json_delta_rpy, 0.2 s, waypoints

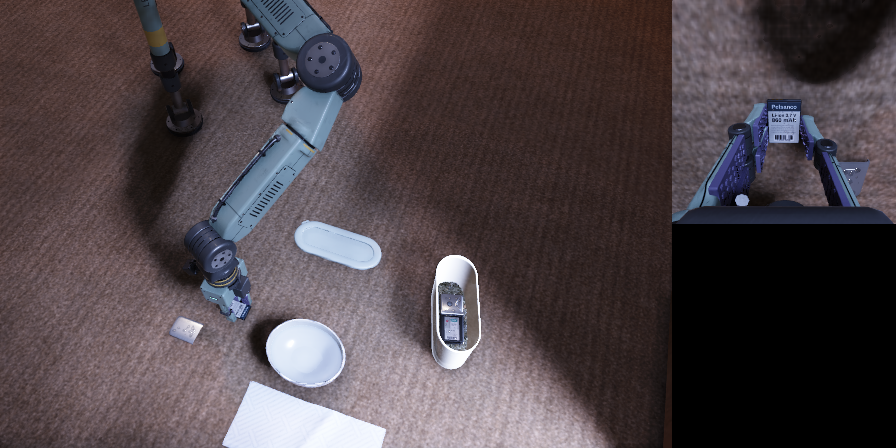R 692 -185 18, 0 0 -100, 71 -71 0, 33. Camera 1216 -161 1039, -51 21 -83, 40 92 -2

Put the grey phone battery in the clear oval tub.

{"arm": {"position": {"x": 0.8, "y": 2.0, "z": 12.0}, "rotation": {"roll": -0.4, "pitch": -0.9, "yaw": 0.0}, "grip": 0.00}}
